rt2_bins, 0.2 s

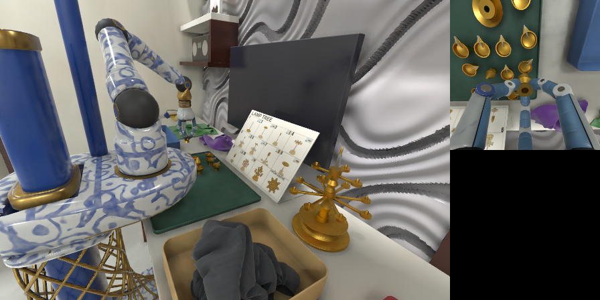R 311 352 916, 2 0 -100, 53 85 1, 17, tips 0 -17 145, 14 8 146, -14 9 146. Base. Camera 5 -591 1255, 45 80 -39, 88 -48 4

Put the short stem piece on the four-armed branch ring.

0 128 128 128 128 128 128 250 128 128 128 128 128 128 128 128 128 134 129 128
